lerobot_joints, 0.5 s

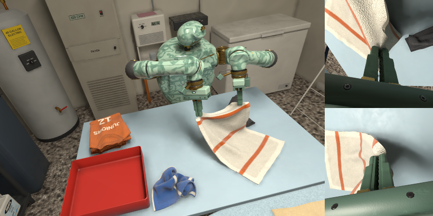R joints 139 22 -101 83 -110 103 67, 627 -102 1014, 30 1 -95, -63 -75 -20, 3. L joints 120 26 -74 92 134 -132 -9, 597 111 1000, 28 0 -96, -81 54 -24, 5. Torso joints 153. Base. Camera 1290 -337 1584, -80 9 -60, 21 97 -12
{"right_j1.pos": 138.5, "right_j2.pos": 22.4, "right_j3.pos": -100.5, "right_j4.pos": 82.6, "right_j5.pos": -109.9, "right_j6.pos": 103.5, "right_j7.pos": 67.5, "right_grip.pos": 3, "left_j1.pos": 119.6, "left_j2.pos": 25.8, "left_j3.pos": -73.6, "left_j4.pos": 91.9, "left_j5.pos": 133.7, "left_j6.pos": -131.6, "left_j7.pos": -9.4, "left_grip.pos": 4, "t1.pos": 152.7, "forward.pos": 0.0, "left.pos": 0.0, "turn_left.pos": 0.0}

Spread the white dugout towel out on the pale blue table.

{"right_j1.pos": 145.3, "right_j2.pos": 25.9, "right_j3.pos": -98.7, "right_j4.pos": 87.1, "right_j5.pos": -112.9, "right_j6.pos": 105.1, "right_j7.pos": 75.2, "right_grip.pos": 1, "left_j1.pos": 125.3, "left_j2.pos": 22.2, "left_j3.pos": -70.2, "left_j4.pos": 87.8, "left_j5.pos": 130.7, "left_j6.pos": -133.7, "left_j7.pos": -12.7, "left_grip.pos": 0, "t1.pos": 152.7, "forward.pos": -0.1, "left.pos": -0.2, "turn_left.pos": 0.0}
